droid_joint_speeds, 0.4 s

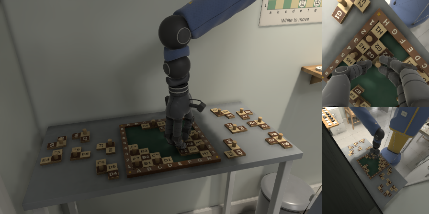R joints 107 29 -120 118 -70 2 64, 645 -140 37, 1 -9 -100, -37 93 -9, 17, tips 0 -20 176, 15 19 178, -15 19 178. Torso joints 627. Camera 96 300 514, 75 -49 -45, -56 -83 -2

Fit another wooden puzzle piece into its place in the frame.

[0.09, 0.11, 0.04, 0.07, -0.06, 0.09, 0.10, 0.81, 0.000, -0.004, 0.000, 0.000, 0.003, 0.000, 0.000, -0.004, -0.001, 0.001]
